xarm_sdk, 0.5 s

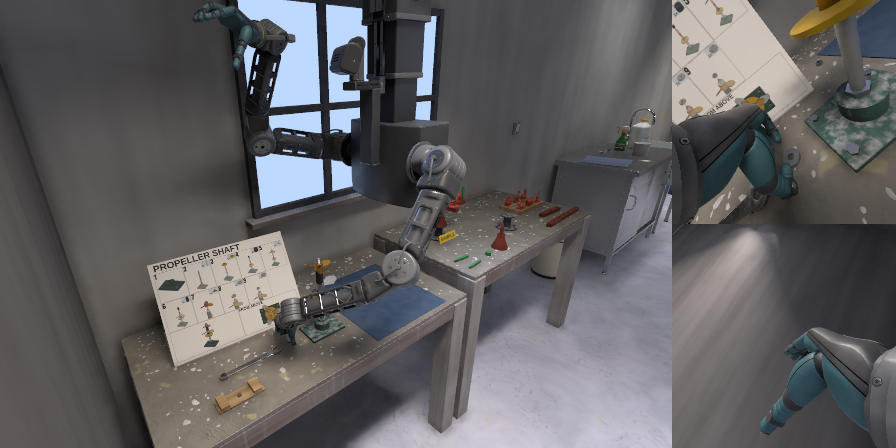R 566 4 936, 70 42 -58, 56 18 81, 96, tips 15 -12 123, 21 106 124, 4 106 125, -13 107 122. L 447 -40 7, -1 -6 -100, 17 98 -6, 22, tips 16 -21 106, 17 -71 107, 6 -44 74, -10 -40 66. Base. Camera 920 897 851, -55 -75 -37, -80 60 -3
right.set_servo_cartesian([566.0, 3.9, 935.7, 125.3, -6.0, 116.3])
right.set_gripper_position(850)
right.move_thumb(15.0, -12.0, 123.1)
right.move_index(21.1, 105.7, 124.2)
right.move_middle(4.0, 106.3, 125.3)
right.move_ring(-12.5, 106.7, 121.6)
left.set_servo_cartesian([447.0, -40.5, 7.3, -176.3, -0.2, 170.1])
left.set_gripper_position(194)
left.move_thumb(16.1, -20.7, 105.8)
left.move_index(16.8, -71.4, 106.7)
left.move_middle(5.9, -43.8, 73.7)
left.move_ring(-9.8, -40.0, 65.6)
base.move(0.0, 0.0, 0.0)

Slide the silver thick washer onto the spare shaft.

right.set_servo_cartesian([566.0, 3.8, 935.7, 125.3, -6.0, 116.3])
left.set_servo_cartesian([440.9, -39.0, -14.2, -176.3, -0.1, 169.6])
left.set_gripper_position(185)
left.move_thumb(17.0, -21.3, 106.7)
left.move_index(16.9, -71.7, 107.7)
left.move_middle(5.9, -43.5, 74.6)
left.move_ring(-9.8, -40.1, 66.2)
base.move(-0.2, 0.0, 0.0)
